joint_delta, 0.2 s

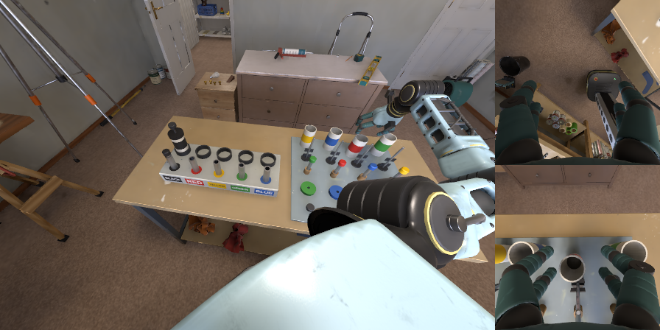R joints 123 122 -107 82 69 -74 97, 258 -759 150, 30 -30 -91, -71 -71 0, 66, tips 19 -41 131, 19 41 131, -19 41 131, -19 -41 131. L joints -16 130 21 98 -52 85 -71, 442 360 324, 0 0 -100, 0 -100 0, 112, tips 19 66 131, 19 -66 131, -19 -66 131, -19 66 131. Torso joints 716. Base. Head -35 52. Camera 113 -45 590, 50 -36 -79, -58 -81 0

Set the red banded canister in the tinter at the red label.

R494533497551489500521501t500500500i500500500m500500500r500500500
